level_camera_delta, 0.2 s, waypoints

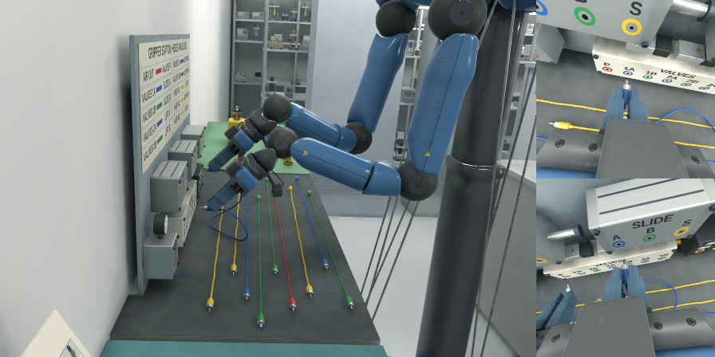R -125 342 1226, -71 71 0, -1 -1 100, 11. L -111 405 1099, -71 71 -3, -5 0 100, 11. Base. Camera 529, 1 29 96, 100 -5 0

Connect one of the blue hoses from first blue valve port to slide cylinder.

R491499498500498500489 L493504503500501500489 B500500500
